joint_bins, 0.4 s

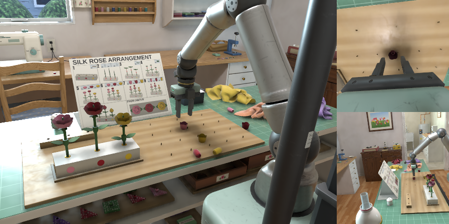R joints -14 26 -13 106 8 49 -4, 532 27 83, 0 0 -100, 0 -100 0, 44. Torso joints 441. Camera -359 564 526, 82 -43 -39, -45 -89 3

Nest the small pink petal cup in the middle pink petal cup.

128 128 128 129 128 127 128 102 128
